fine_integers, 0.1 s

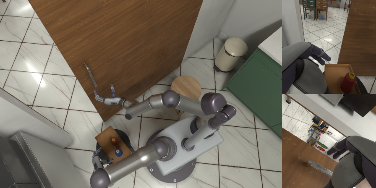R 535 338 944, 100 2 -5, -2 100 2, 100, tips 16 -7 137, 28 109 138, 6 110 138, -17 109 134. L 189 526 682, 27 -57 -77, -90 -43 1, 99, tips 17 7 137, 28 -109 138, 5 -109 138, -17 -110 134. Camera -83 383 2189, 35 -19 -92, -47 -88 0
53469,33771,94417,60,16196,318,9992,1646,-697,13715,2784,10934,13841,550,10957,13813,-1704,10944,13423,18856,52574,68242,22528,-14146,7973,9948,1651,683,13700,2780,-10889,13825,550,-10941,13784,-1708,-10990,13427

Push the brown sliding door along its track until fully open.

54277,33791,95146,-149,15797,110,9990,1652,-690,13718,2831,10924,13845,550,10978,13812,-1721,10931,13416,18851,52573,68242,22525,-14148,7973,9945,1636,683,13700,2818,-10880,13829,550,-10995,13780,-1728,-11011,13424
